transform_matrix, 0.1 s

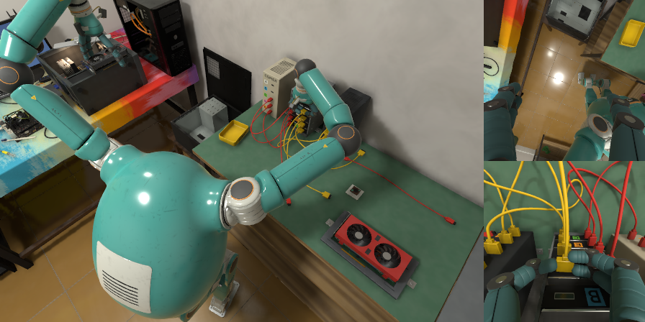R 619 -250 939, 19 -5 -98, 27 96 0, 15, tips 0 -18 129, 12 12 128, -12 17 131. L 325 390 1221, 0 0 -100, 0 -100 0, 126, tips 0 75 145, 12 -74 147, -12 -74 147. Base. Camera -249 -402 1722, 55 28 -79, 41 -91 -4
right matrix: -0.944 0.267 0.195 0.619 0.262 0.964 -0.051 -0.250 -0.201 0.003 -0.979 0.939; gripper: 0.015; thumb: 0.000 -0.018 0.129; index: 0.012 0.012 0.128; middle: -0.012 0.017 0.131
left matrix: 1.000 0.000 0.004 0.325 0.000 -1.000 -0.001 0.390 0.004 0.001 -1.000 1.221; gripper: 0.126; thumb: 0.000 0.075 0.145; index: 0.012 -0.074 0.147; middle: -0.012 -0.074 0.147
base: 0.000 0.000 0.000

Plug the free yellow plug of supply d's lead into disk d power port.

right matrix: -0.939 0.276 0.204 0.632 0.272 0.961 -0.050 -0.255 -0.210 0.008 -0.978 0.938; gripper: 0.000; thumb: 0.000 -0.005 0.122; index: 0.012 0.006 0.125; middle: -0.012 0.005 0.125
left matrix: 1.000 0.000 0.000 0.329 0.000 -1.000 0.000 0.389 0.000 0.000 -1.000 1.221
